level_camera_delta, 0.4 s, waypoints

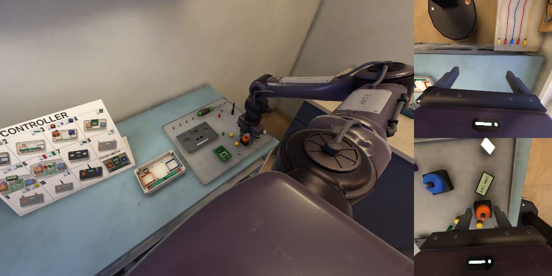R 188 616 483, 0 100 0, 60 0 -80, 51. L -398 417 -78, 0 100 0, -85 0 -53, 110. Base. Head -46 52. Camera 649, 0 78 62, 100 0 0

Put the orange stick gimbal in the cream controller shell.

R500506500500500500500 L500500499500500500500 B500500500
